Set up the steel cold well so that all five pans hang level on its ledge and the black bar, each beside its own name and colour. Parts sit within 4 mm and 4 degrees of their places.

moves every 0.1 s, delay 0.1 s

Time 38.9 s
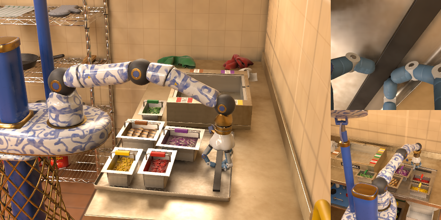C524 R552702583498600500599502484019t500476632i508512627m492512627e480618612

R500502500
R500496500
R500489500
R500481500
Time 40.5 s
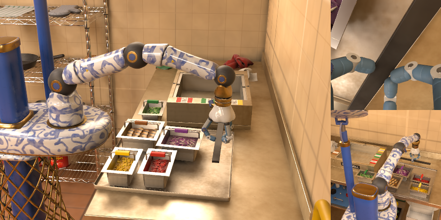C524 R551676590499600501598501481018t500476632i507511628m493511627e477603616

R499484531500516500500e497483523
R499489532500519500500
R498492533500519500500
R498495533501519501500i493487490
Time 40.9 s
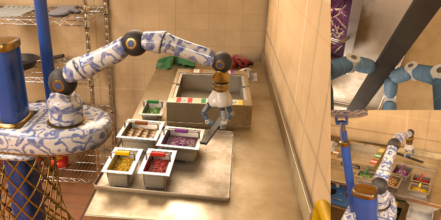C524 R551669605500600501591501458018t500476632i507511628m493511627e474594626

R499497533501519500500
R499499533500519500500
R498498533500519500500
R498499534501518500500
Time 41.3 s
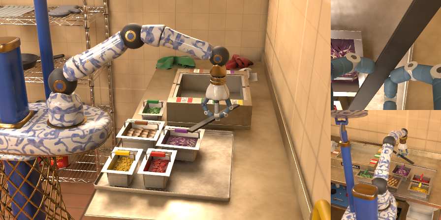C524 R550668621500600501572501430018t500476632i507511628m493511627e472589637

R498499533501518500500
R499499533500519500500
R499499534500519500500t500518489m506487492
R498499534501518500500
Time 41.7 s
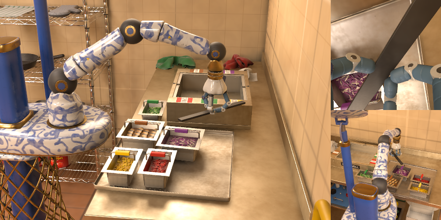C524 R550668634500600501552501414018t500476632i507511628m493511627e471587643

R498500533501519500500
R499500533500519500500
R499499534500518500500
R498499533500519500500
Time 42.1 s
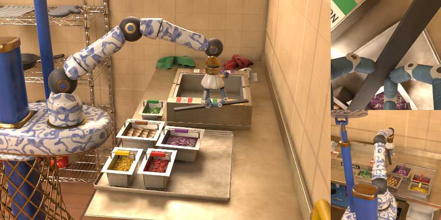C524 R549669651501600501522501402018t500476632i507511628m493511627e469587654

R498499532500519500500
R499499531500517500500
R499499528501515500500
R499499521501511500500
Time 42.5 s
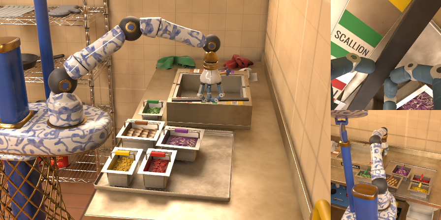C524 R549669663501600500498500400018t500476632i507511628m493511627e468588660

R499499513500508500500
R499500506
hold
Ri492488491m507488492
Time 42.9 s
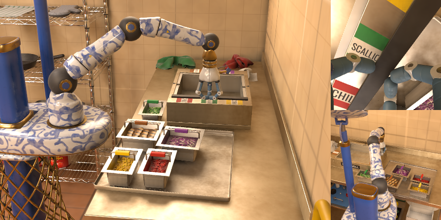C524 R548669668501600500488500401018t500476632i507511628m493511627e468589663

hold
hold
B500504500
B500512500
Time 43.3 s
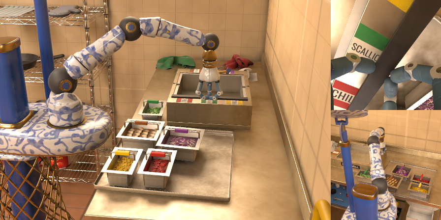C524 R548669668501600501488501401018t500476632i507511628m493512628e468589664

B500520500
R500499502 B499528500
B499534500
B500539499
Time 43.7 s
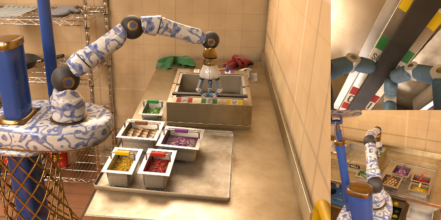C524 R550668680501600501488501401018t500476632i507511628m493512628e469589675

B500542499
B499545500
B499547500
B499546500
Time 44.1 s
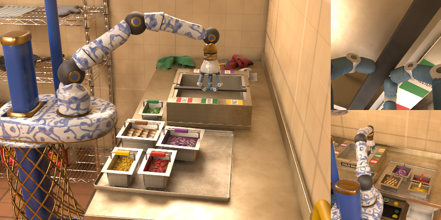C524 R552668700501600500488501401018t500476632i507511628m493512628e471589695

B499544499
B500541499
B500536500
B499530500
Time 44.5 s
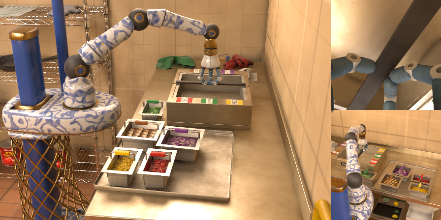C524 R554668716501600500488501401018t500476632i507511628m493512628e473589709

B499523500
B500516500
B500508500
hold
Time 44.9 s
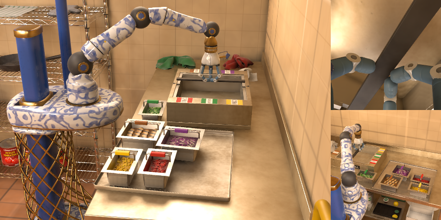C524 R555669725501600500488500401018t500476632i507511628m493511628e474589720

hold
hold
hold
R501504502
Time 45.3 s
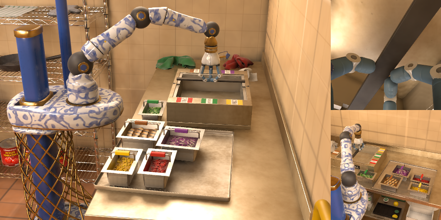C524 R555669725501600500488501401018t500476632i507511628m493511628e474589720

R501509503500501500500
R501511503
R501509501
R500505500
